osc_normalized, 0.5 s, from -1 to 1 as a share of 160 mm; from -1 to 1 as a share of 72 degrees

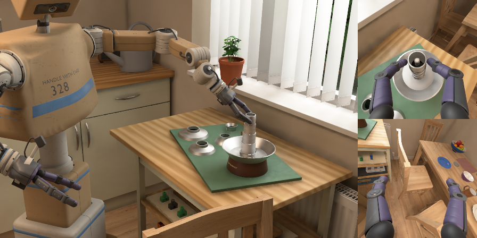R 359 -423 261, 82 28 -50, 46 -84 28, 126, tips 0 -74 146, 0 74 147. L 651 306 225, 75 4 -66, 5 -100 0, 43, tips 0 29 146, 0 -30 146. Base. Camera 857 -1149 776, -29 89 -36, 95 32 1

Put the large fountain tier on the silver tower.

[0.000, 0.000, 0.000, 0.000, 0.000, 0.000, -1.00, 0.000, 0.000, 0.000, 0.000, 0.000, 0.000, -0.099, 0.007, -0.006, 0.001, 0.001, 0.010, -0.12, 0.000, 0.074, 0.000, 0.000, -0.068, 0.000, 0.000, 0.000, 0.000]
